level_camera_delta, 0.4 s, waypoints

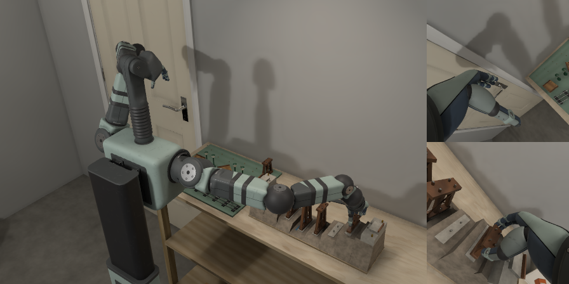R 451 1087 1191, 0 100 0, 64 0 77, 51, tips 12 7 104, 20 71 105, 5 71 105, -9 36 47. L -291 783 1824, 0 100 0, -60 0 -80, 81, tips 13 10 103, 18 -89 104, 3 -89 105, -11 -90 102. Base. Camera 2092, -3 52 85, 100 6 0

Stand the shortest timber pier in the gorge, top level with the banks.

R499505501500501500486t499513499i500495500m500493499r500499500 L499500500500500500500 B500500500
